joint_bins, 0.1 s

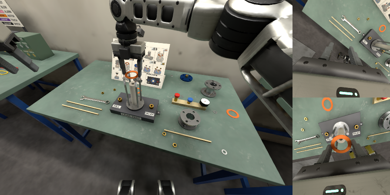R joints 107 -5 -99 54 110 -92 -105, 497 62 1048, 0 0 -100, -27 -96 0, 63. L joints 139 77 -113 108 -83 98 41, 404 391 1122, 27 5 -96, 19 -98 0, 49. Torso joints 405. Base. Head 0 46. Camera 121 0 1279, 70 0 -72, 0 -100 0

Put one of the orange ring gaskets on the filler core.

127 128 128 129 127 129 129 141 128 128 128 128 128 128 128 113 128 128 128 128 128 128
